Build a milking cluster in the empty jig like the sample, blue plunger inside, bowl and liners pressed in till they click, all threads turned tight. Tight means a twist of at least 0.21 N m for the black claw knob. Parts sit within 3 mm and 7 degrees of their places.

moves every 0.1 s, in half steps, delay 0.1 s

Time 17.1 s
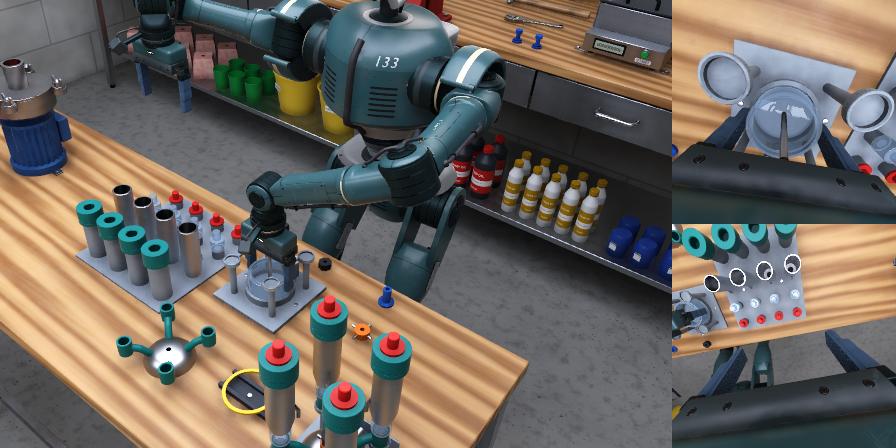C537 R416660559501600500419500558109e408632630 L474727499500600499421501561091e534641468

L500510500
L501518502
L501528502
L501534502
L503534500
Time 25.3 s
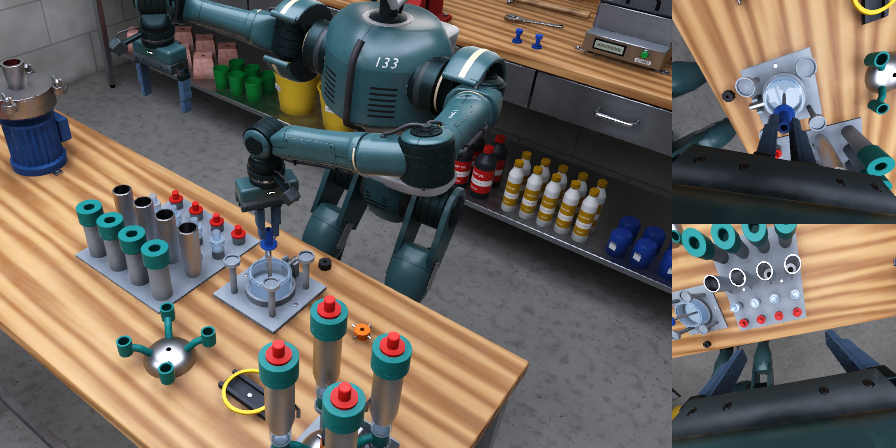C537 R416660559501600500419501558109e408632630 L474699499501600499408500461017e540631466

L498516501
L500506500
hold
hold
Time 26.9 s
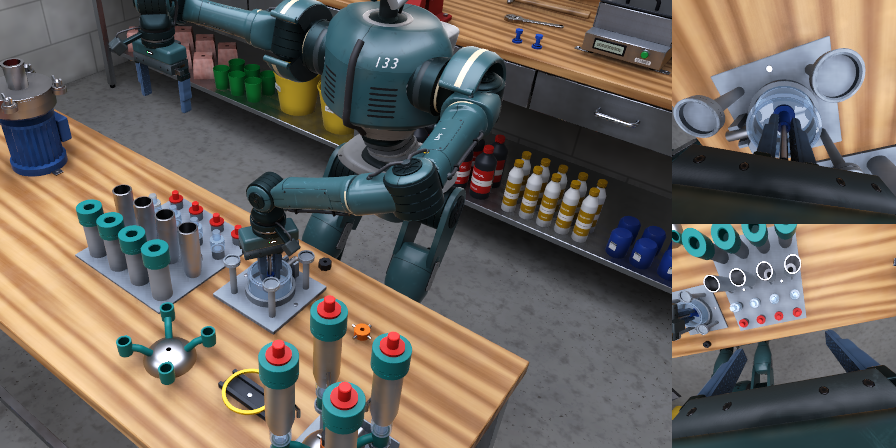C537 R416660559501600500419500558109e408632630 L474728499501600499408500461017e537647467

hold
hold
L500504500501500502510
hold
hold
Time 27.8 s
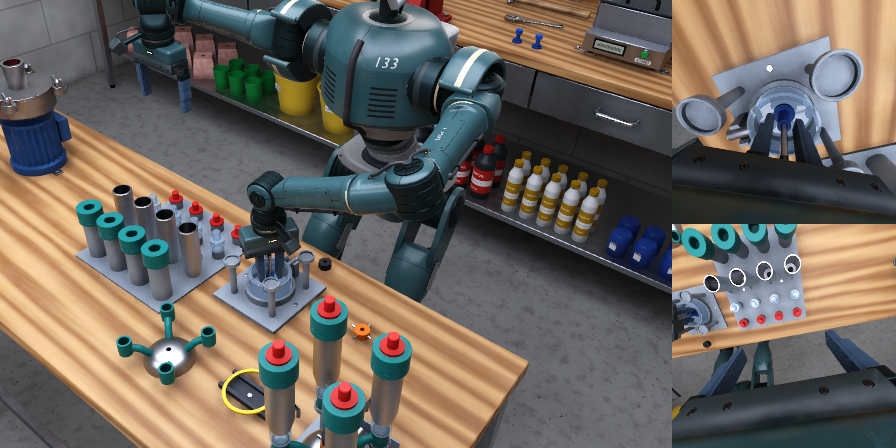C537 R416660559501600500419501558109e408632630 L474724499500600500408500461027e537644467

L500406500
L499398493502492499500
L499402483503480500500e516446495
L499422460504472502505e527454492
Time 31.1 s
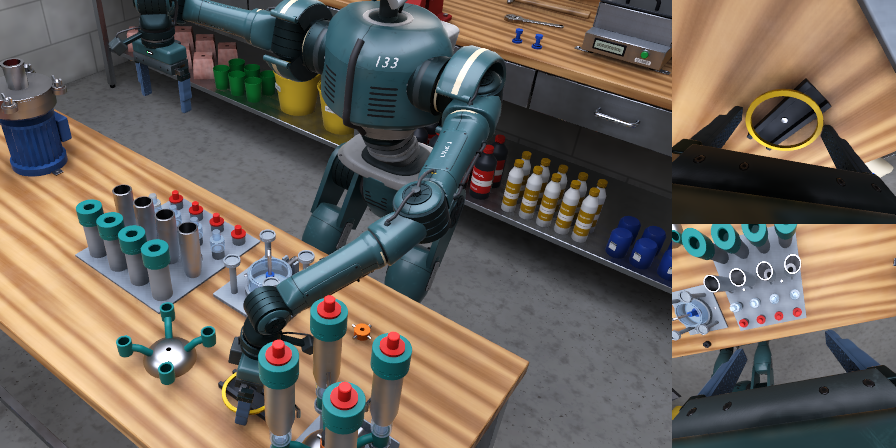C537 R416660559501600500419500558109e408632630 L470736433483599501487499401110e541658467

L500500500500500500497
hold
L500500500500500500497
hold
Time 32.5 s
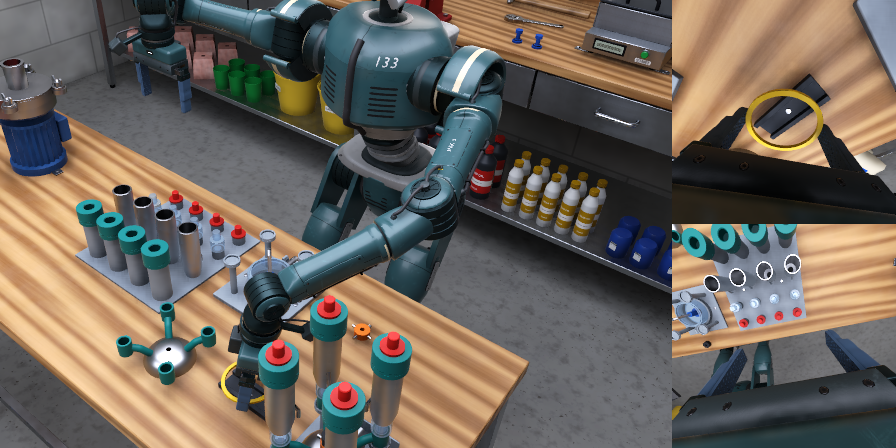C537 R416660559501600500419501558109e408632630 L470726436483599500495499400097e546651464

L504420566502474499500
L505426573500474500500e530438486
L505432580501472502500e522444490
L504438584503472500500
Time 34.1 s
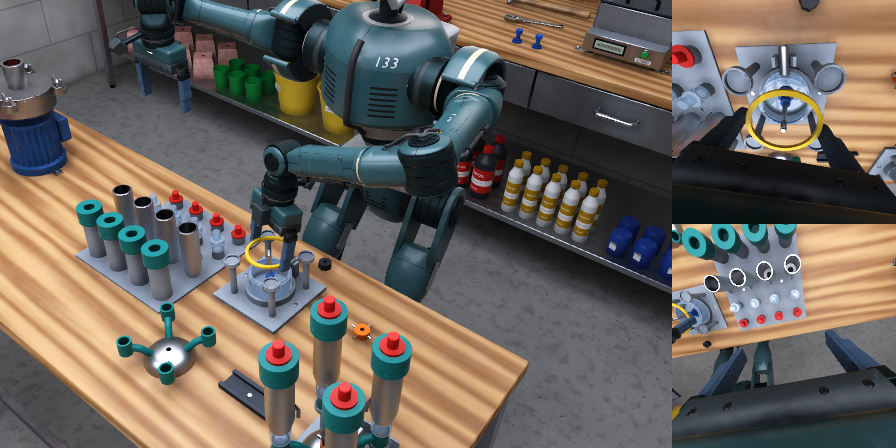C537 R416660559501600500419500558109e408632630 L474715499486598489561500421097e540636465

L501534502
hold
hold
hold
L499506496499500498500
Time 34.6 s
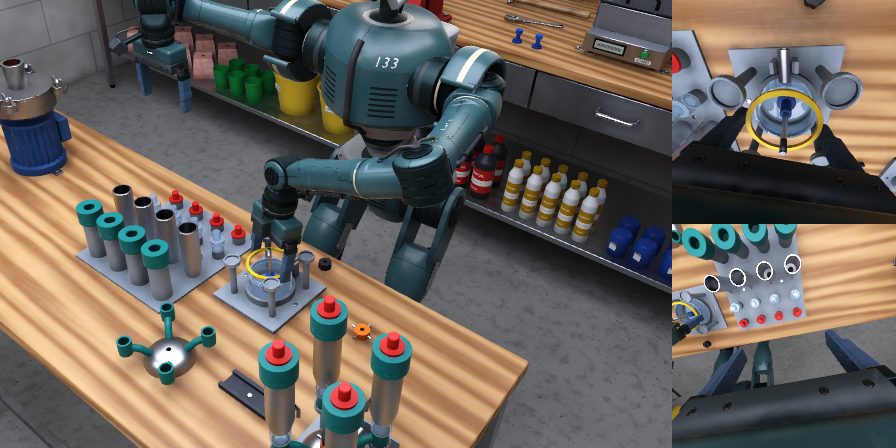C537 R416660559501600500419500558109e408632630 L474719499486598489561500421097e539639466

L499512496
L500516497
L500516500
L500516500
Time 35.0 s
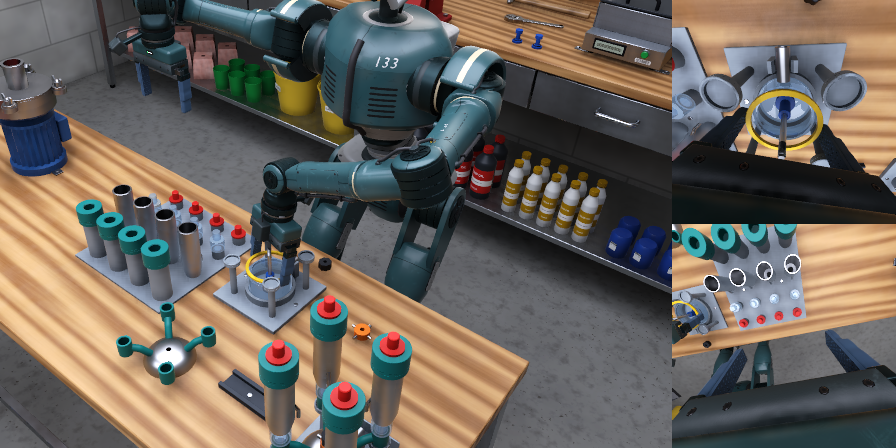C537 R416660559501600500419500558109e408632630 L474722498487598488561499421097e539640466

L500514500
L500508500
hold
L500504500
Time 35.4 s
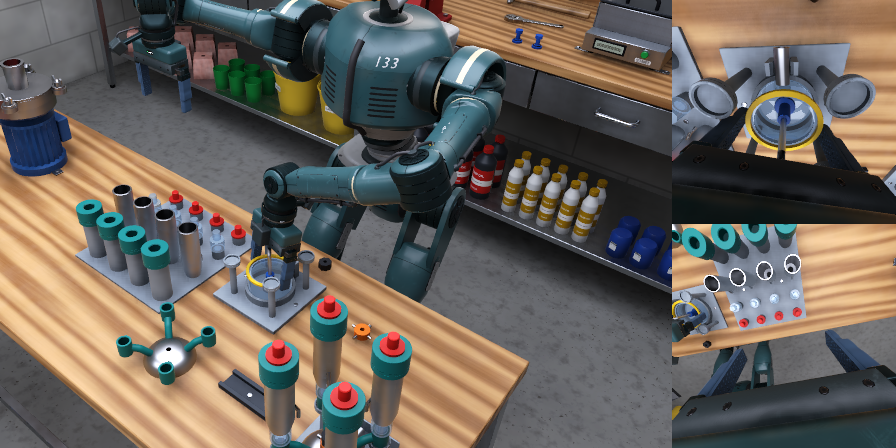C537 R416660559501600500419500558109e408632630 L474724498486598488561499421097e539641466

hold
L500502500
L500494500
L500484500
L500476500
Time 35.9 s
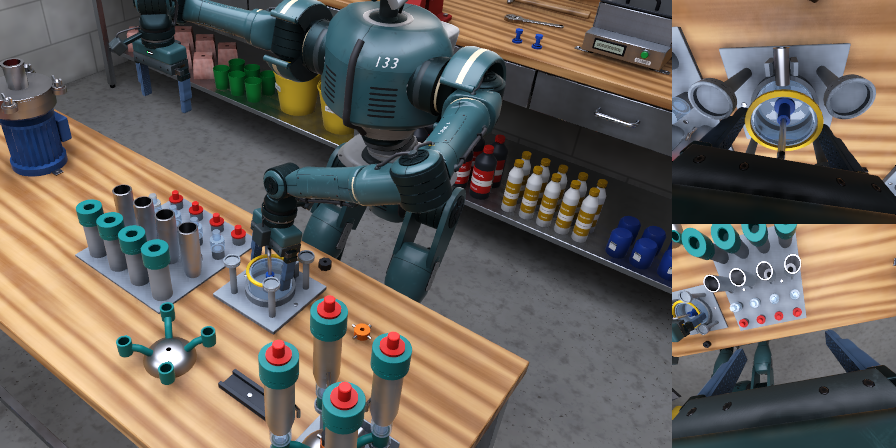C537 R416660559501600500419501558109e408632630 L474723498486598489561499421097e539641466

L500476500
L500486500
hold
hold
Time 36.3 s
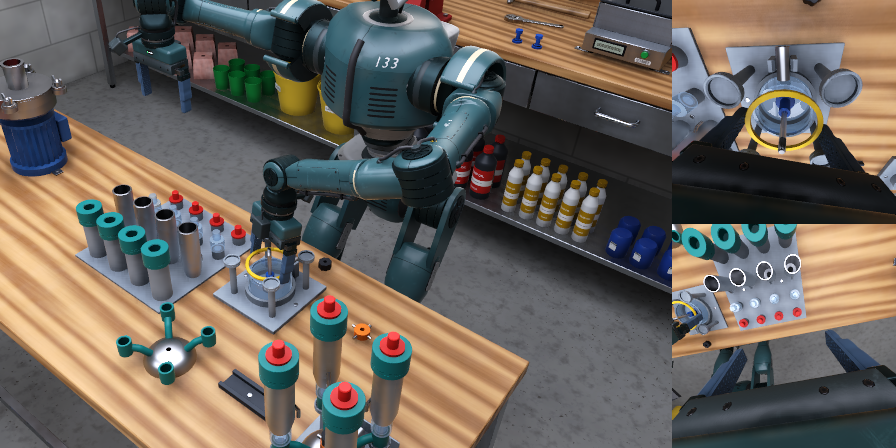C537 R416660559501600500419501558109e408632630 L474719498487598488561499421097e539639466

L500510500497498500500
L500520500494498499500
L500526500e487504506
Re500496500 L500524500e490508503
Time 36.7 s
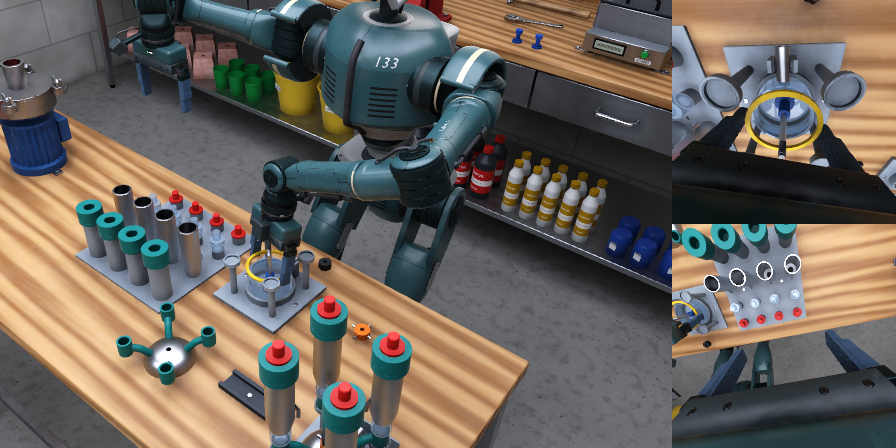C537 R416660559501600500419500558109e408632630 L474722498487598486562497422097e537640467

L500512500
hold
hold
hold
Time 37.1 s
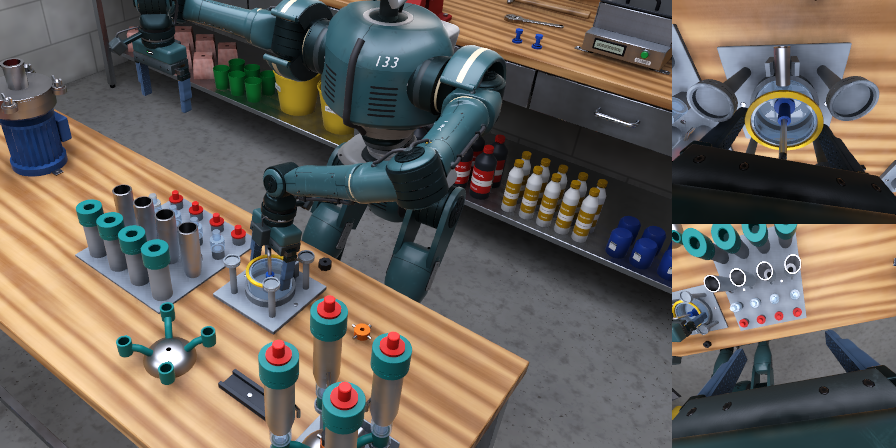C537 R416660559501600500419501558109e408631630 L474724498487598486562497421097e537641467

L500502500500500500512
hold
L500502500
hold
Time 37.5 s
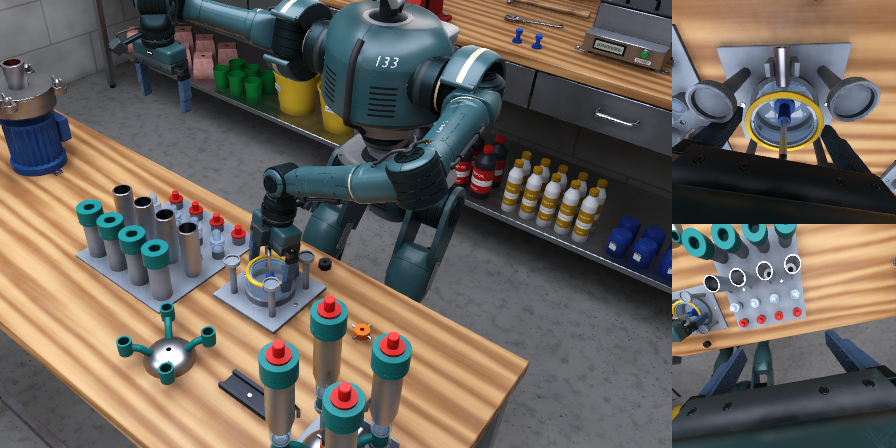C537 R416660559501600500419500558109e408631630 L474725498487598486562497421109e537641467

L500496500
L500472500500502500500
L500444500500504500500
L499418498500508500500
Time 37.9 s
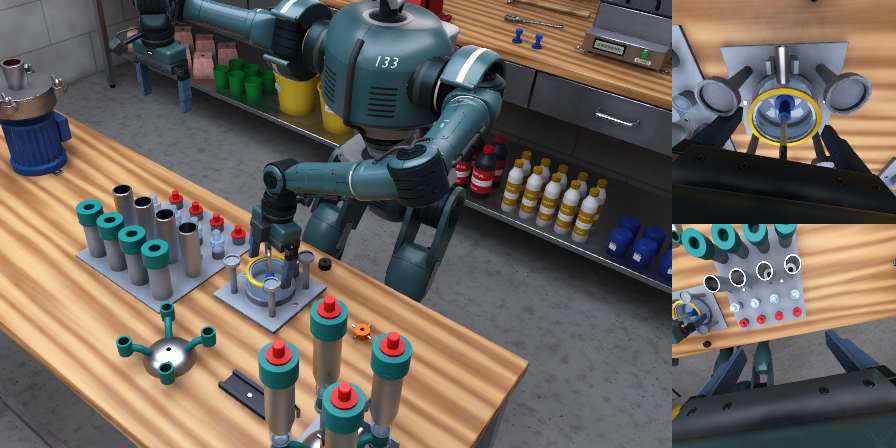C537 R416660559501600500419501558109e408631630 L474721498487598486561497421109e538639467

L496400495500514500497
L492394491500516500500
L489396483502516499497
L481406467502514499500e517452502
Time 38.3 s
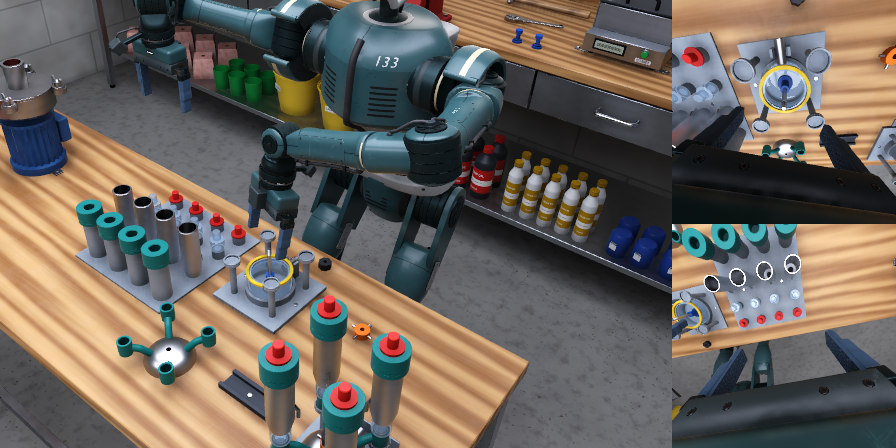C537 R416660559501600500419501558109e408631630 L472696496485598488551497414103e543626465

L470424450502514499497
L459462433500516500500
L453504419500516500497
L452538418500516500500
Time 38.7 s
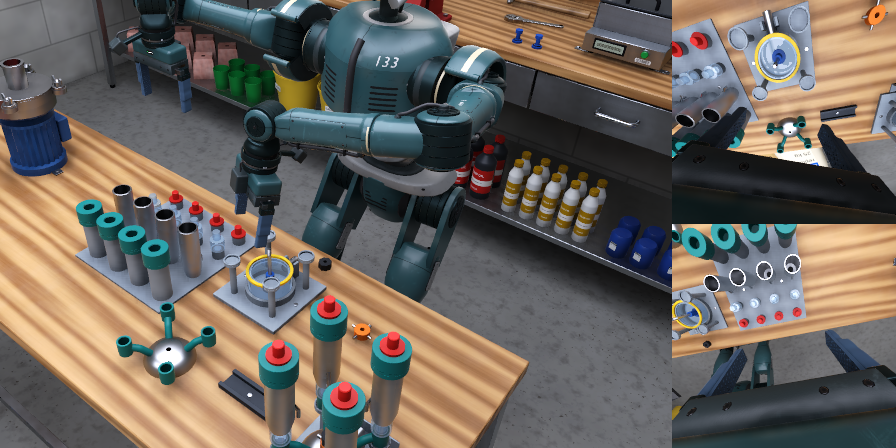C537 R416660559501600500419500558109e408631630 L464687482484598490541498409097e543624465

L454558424500516500497
L458572429501514502500
L461578432501514502497
L463582438500516500500
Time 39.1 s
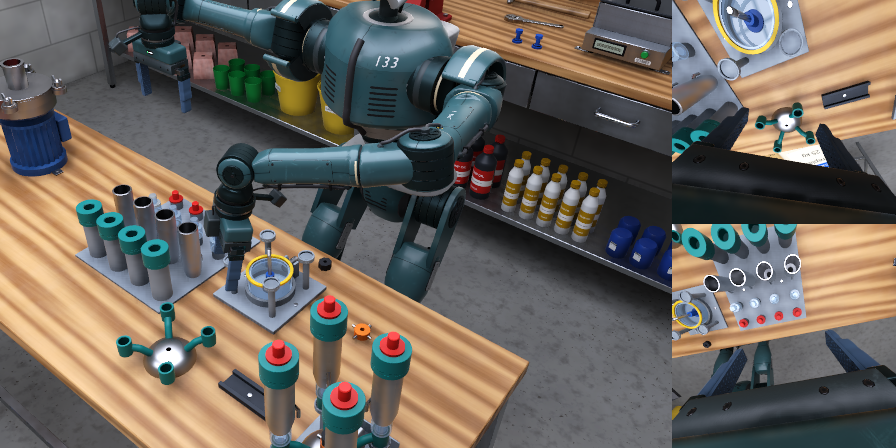C537 R416660559501600500419500558109e408631630 L456699468484598494532499405091e539632466

L466584445498516501497
L473576457498514501500
L482560471498510501497
L492536486
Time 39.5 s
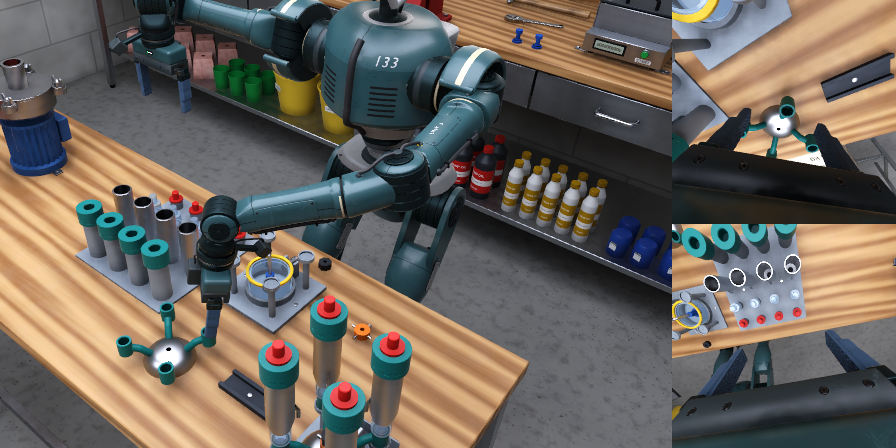C537 R416660559501600500419500558109e408631630 L449715457484599496521499402085e532644470

L497512497498502501497
hold
L500500500500500500497
hold
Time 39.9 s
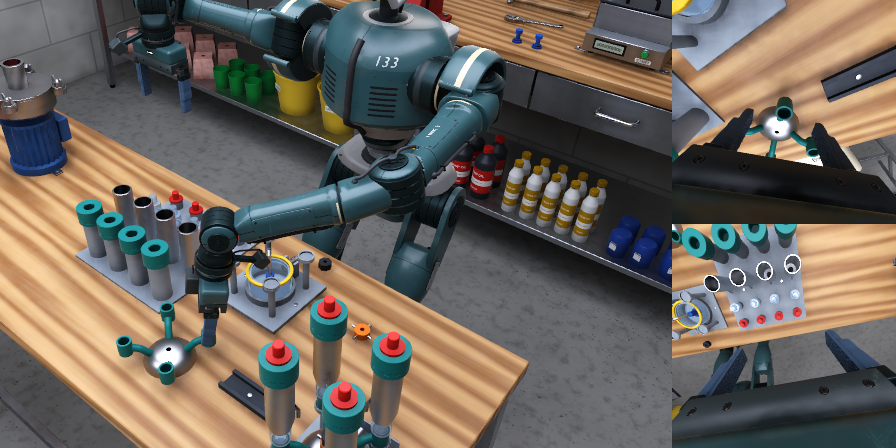C537 R416660559501600500419500558109e408631630 L449718456483598496520499402079e530647471

L498500501500500500497
hold
L500500500500500500497
hold
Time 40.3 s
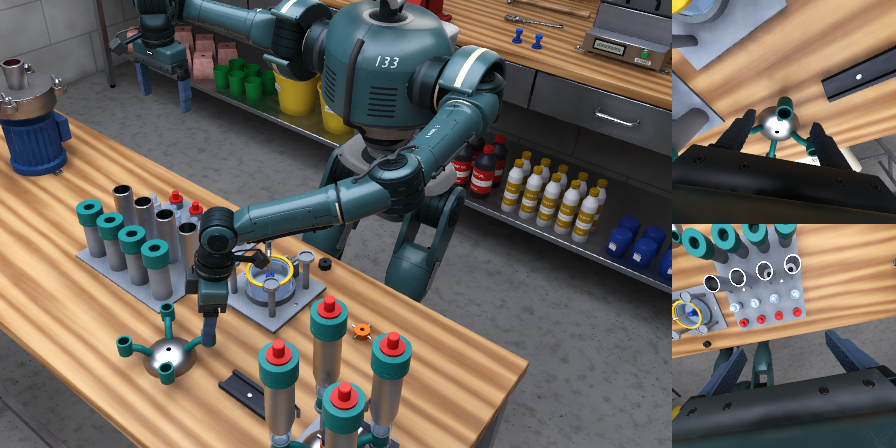C537 R416660559501600500419500558109e408631630 L449718456483598496520499402073e530647472

L500500500500500500497
hold
L500500500500500500497
hold
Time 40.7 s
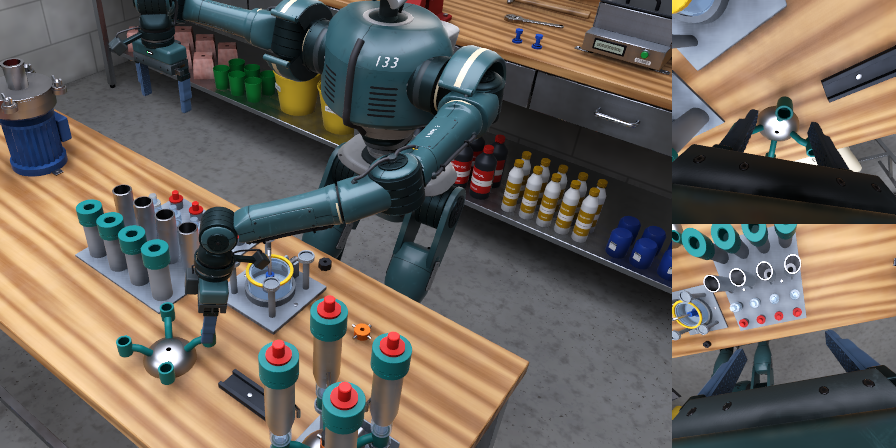C537 R416660559501600500419500558109e408631630 L449718456483598496520499402067e530647472

L500500500500500500497
hold
L500500500500500500497
hold
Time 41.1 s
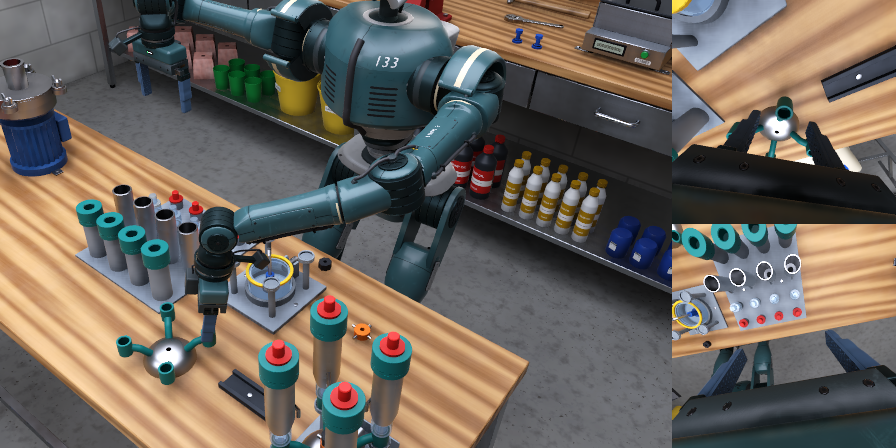C537 R416660559501600500419500558109e408631630 L449718456483598496520499402061e530647472

L500500500500500500497
hold
L500500500500500500497
hold
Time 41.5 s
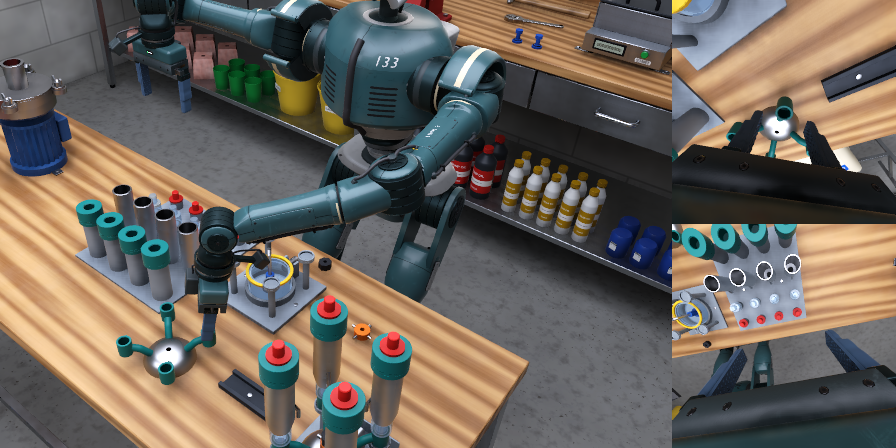C537 R416660559501600500419500558109e408631630 L449718456483598496520499402055e530647472

L500500500500500500497
hold
L500500500500500500497
hold
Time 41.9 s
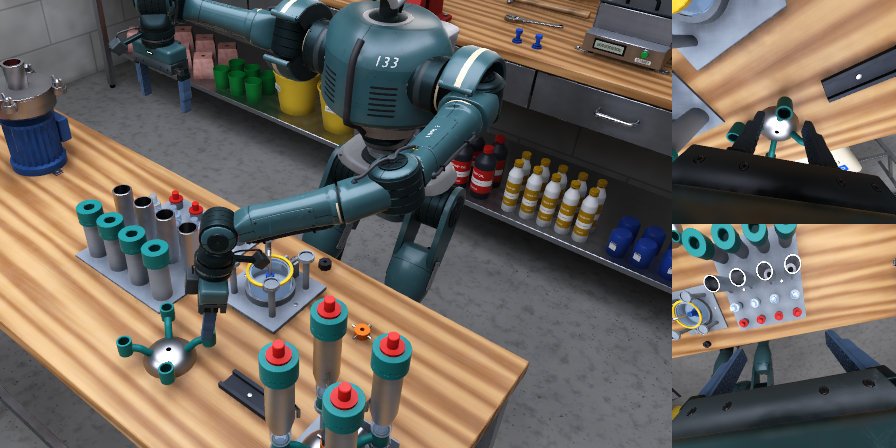C537 R416660559501600500419500558109e408631630 L449718456483598496520499402049e530647472

L503494503500502500497
L507476512500508497500
L516456526501514494510
L528442547502522493500
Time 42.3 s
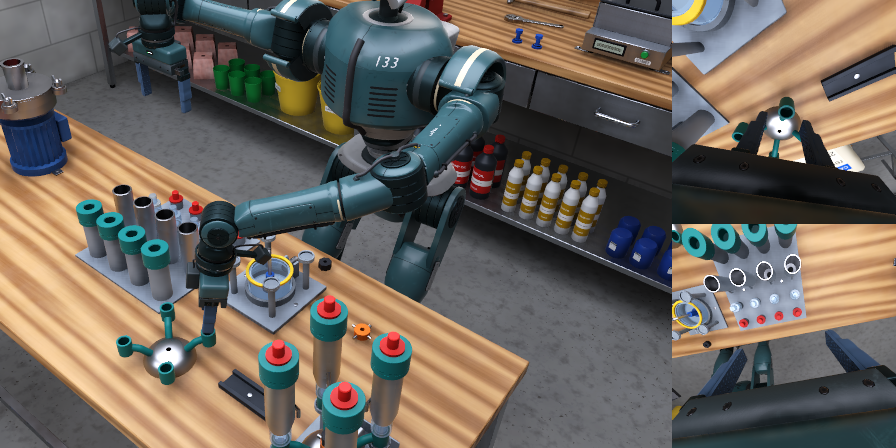C537 R416660559501600500419500558109e408631630 L450714458484599496516499401047e531646471

L539438564501526492535
L546446576501528492500
L548458582501528492540
L550474585500528490536e519468492
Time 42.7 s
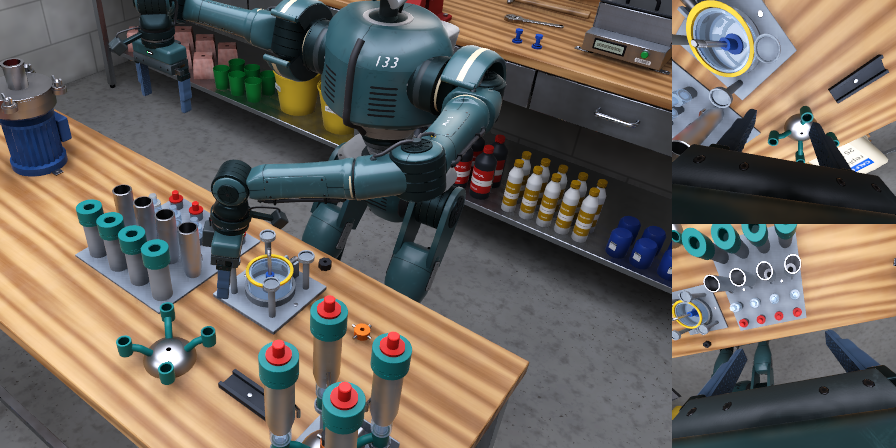C537 R416660559501600500419501558109e408631630 L458702473489599499496499400079e537637467

L553490588500528490500e510472497
L553508588500528490500e506490498
L549528581498528491500e496508501
L539554564498526491500e490522503
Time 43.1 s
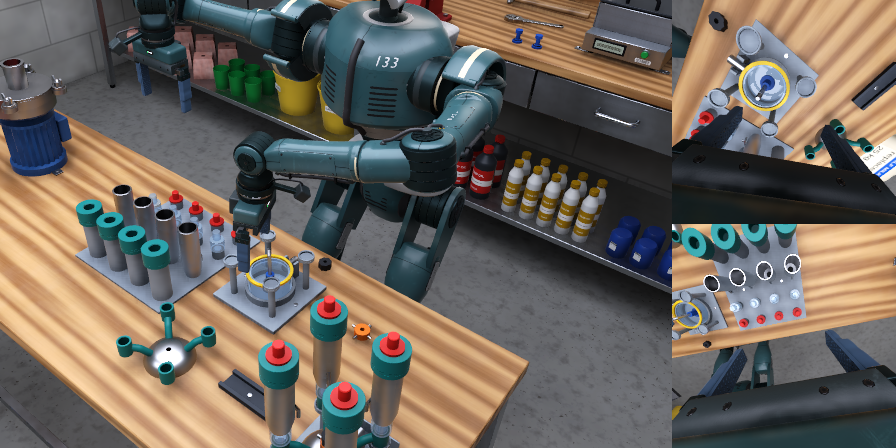C537 R416660559501600500419501558109e408631630 L471703493497600499473498404110e540632465

L525570544499522493500e481532508
L512566521e488534504
L504550505502504499500e493524503
L502526499e498512501
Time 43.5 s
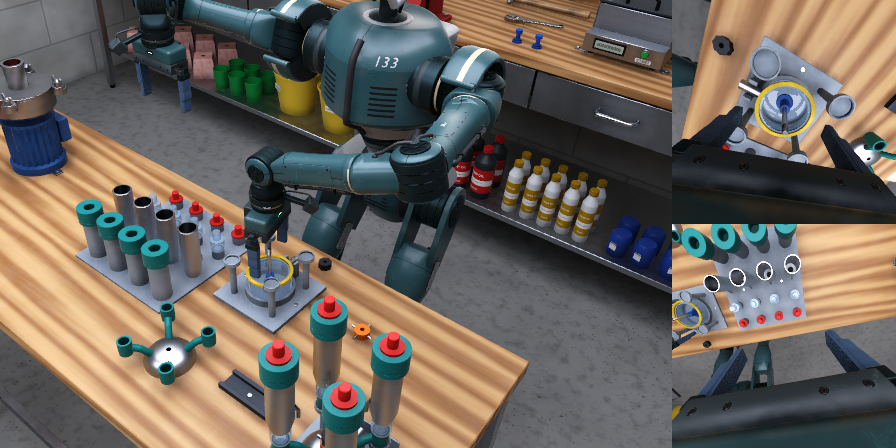C537 R416660559501600500419500558109e408631630 L474716499500600499463499407110e537639467

hold
hold
L500500500
L500504500
L500516500
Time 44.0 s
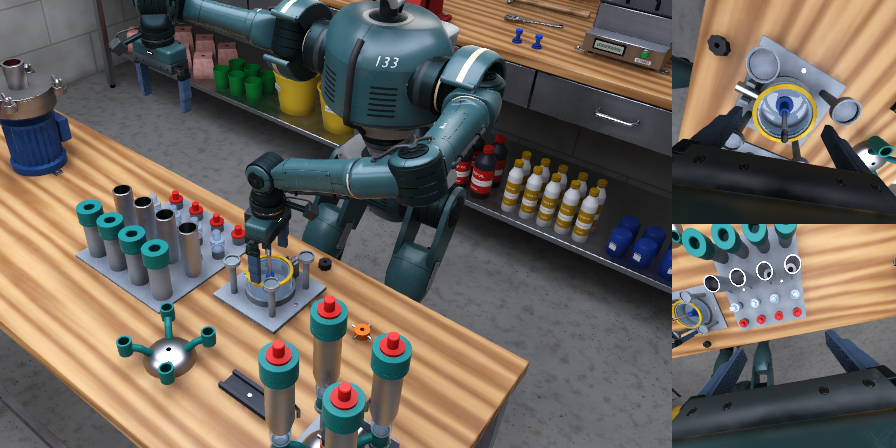C537 R416660559501600500419500558109e408631630 L474717499500600499463499407110e537639467

L499528498
L499534498
L498528501
L502516506
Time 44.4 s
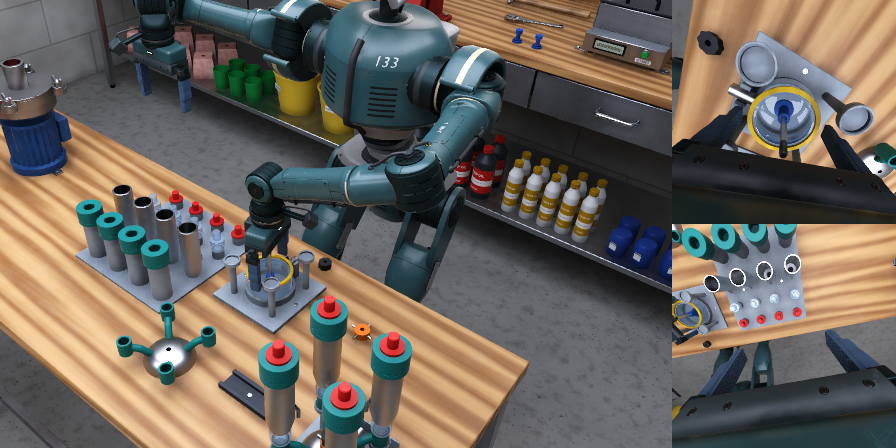C537 R416660559501600500419500558109e408631630 L474723499500600499463500407110e537642467

L503504507
L503500507
hold
L501500504
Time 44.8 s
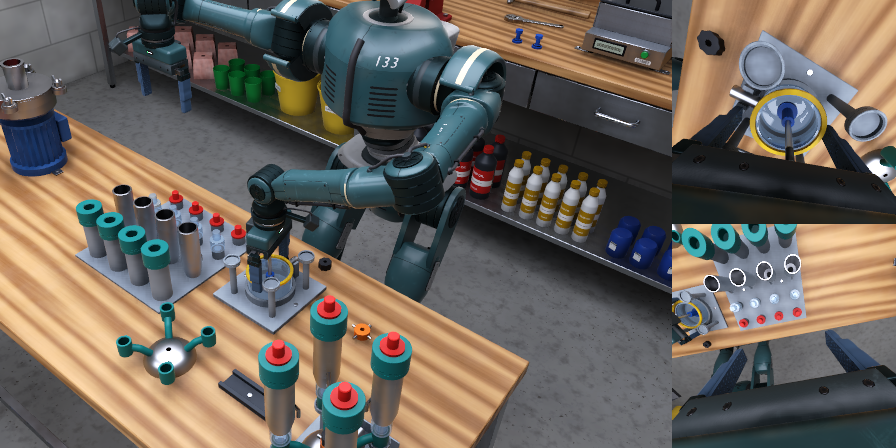C537 R416660559501600500419500558109e408631630 L474724500500600499463499407110e536643467

L501500502
L499498496
L497498493
hold
hold
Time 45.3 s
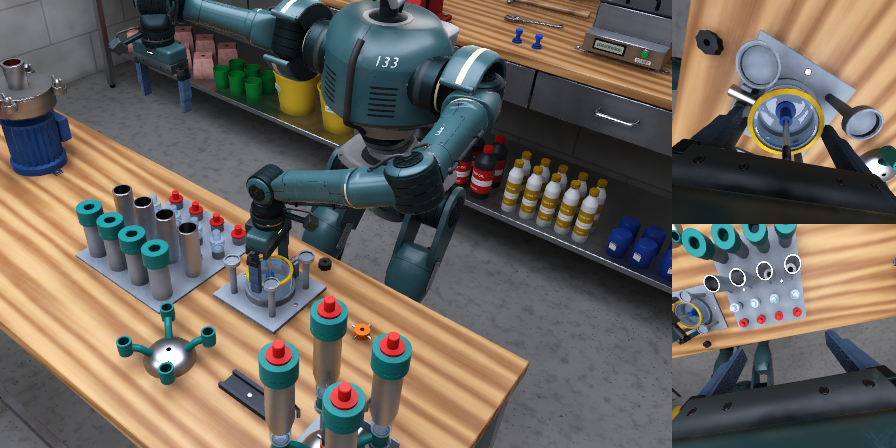C537 R416660559501600500419500558109e408631630 L474724499500600499463499407110e536643467

hold
L500490500
L500478500
L500478497
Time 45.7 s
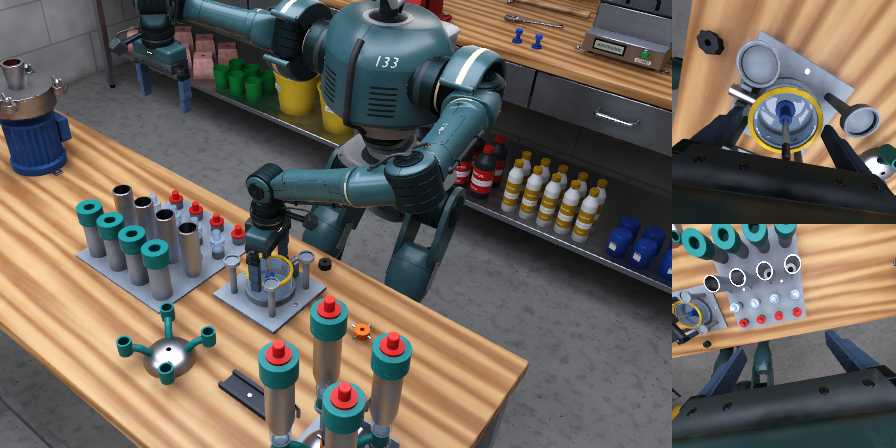C537 R416660559501600500419500558109e408631630 L474722499500600499463499407110e536643467

L500486497
L499494498
L499498498
L499500498499500498473
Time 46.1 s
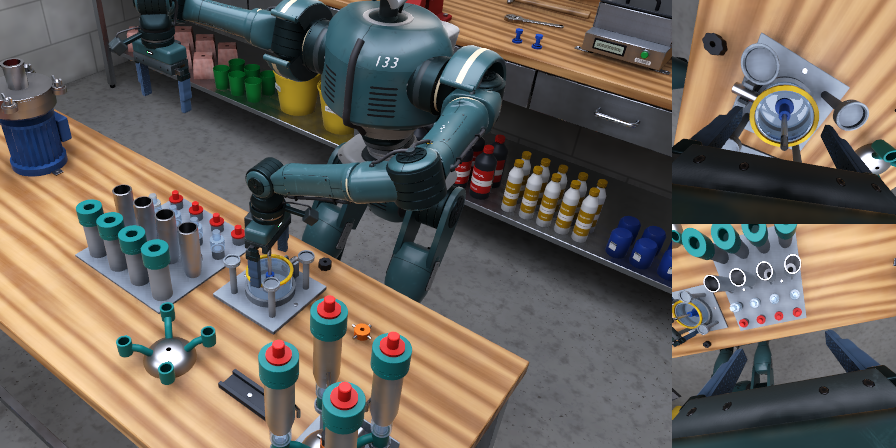C537 R416660559501600500419500558109e408631630 L474720499500600499463500407110e537641467

hold
hold
hold
hold
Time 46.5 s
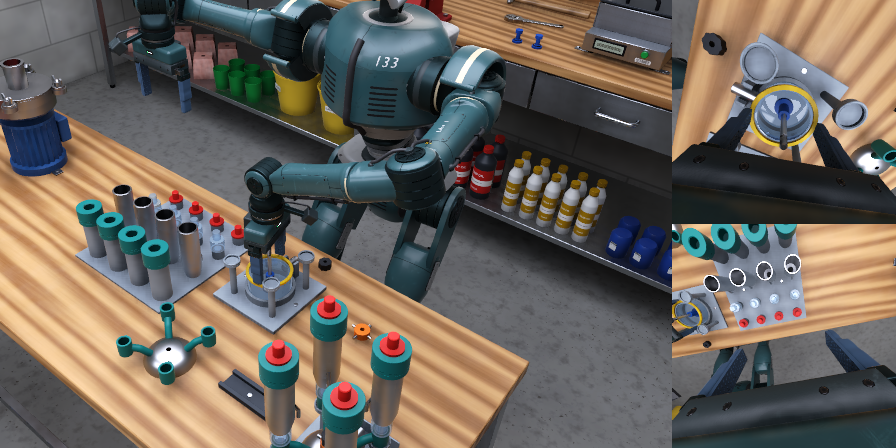C537 R416660559501600500419500558109e408631630 L474720499501600499463499407083e537641467

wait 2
L500506500
L500514500
L501516502
L501514502
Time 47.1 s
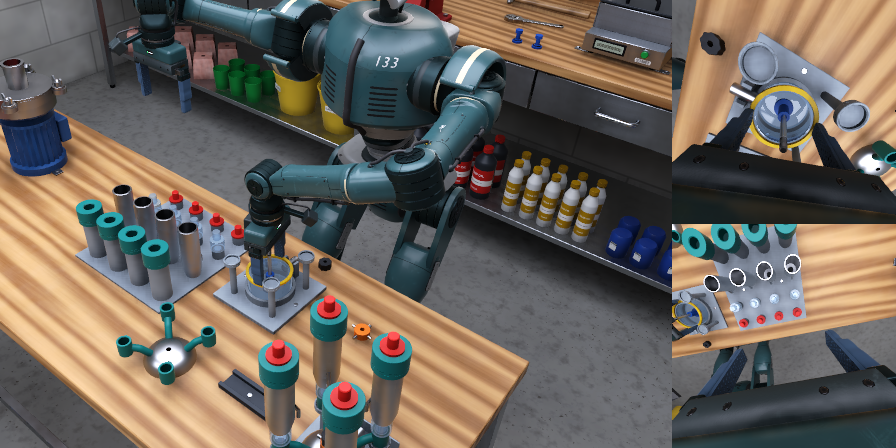C537 R416660559501600500419500558109e408631630 L474721499501600499463499407083e536642467

L501514502
L501516502500500500500
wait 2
L501504502
L501494502
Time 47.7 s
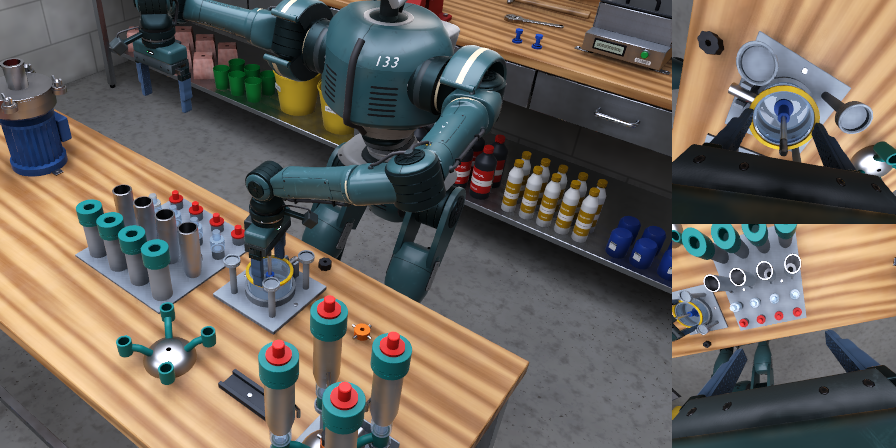C537 R417660560501600500419500558109e408631630 L474722499500600499463499407083e536642467

L500492500
hold
L500498500
hold
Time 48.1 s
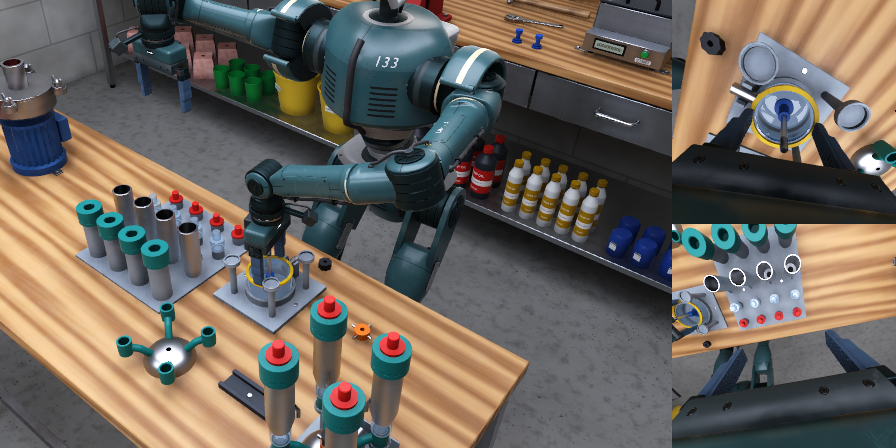C537 R416660559501600500419501558109e408631630 L474721499501600499463499407083e537642467

L500496500
L495478497501494502500
L485458494501488504497
L464448480502482506500
L444450468502478506482
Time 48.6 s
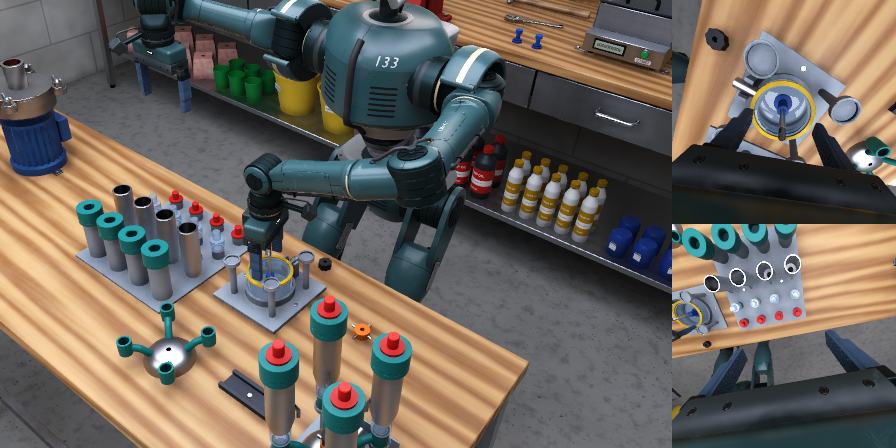C537 R416660559501600500419500558109e408631630 L471714498498600499468499405080e537638467

L433462451501476507500
L431476440501474507478
L438490429502474509500
L447502422502474509490
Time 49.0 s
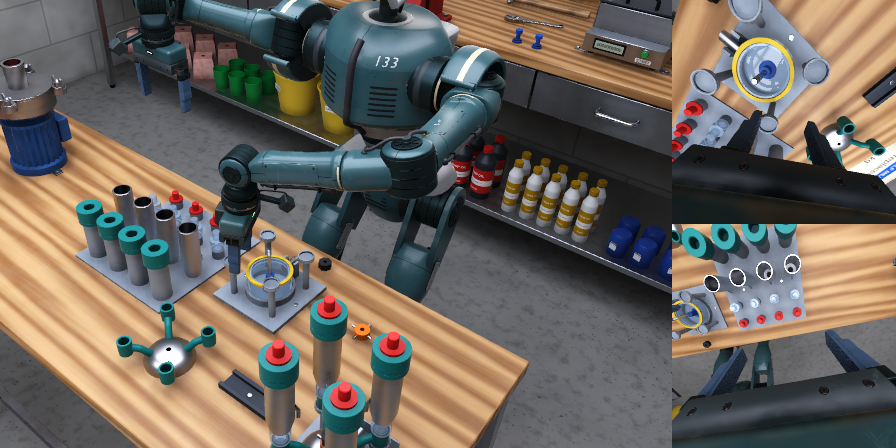C537 R416660559501600500419500558109e408631630 L459707488494600500484499401055e533637469

L460510414499476508500
L468516413499476508500
L480528411499474508500
L491538418499476508500
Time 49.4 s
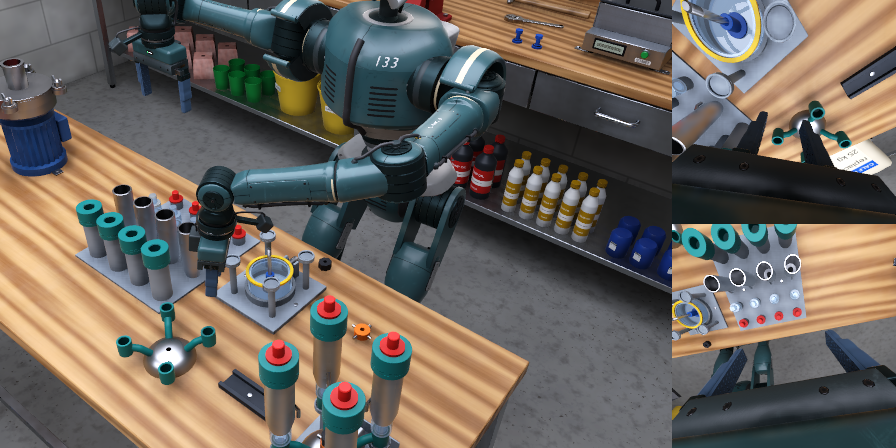C537 R416660559501600500419500558109e408631630 L449709468487599499506500400045e530643471

L498542440498480507500
L502540465497486505500
L503526485497492503500
hold
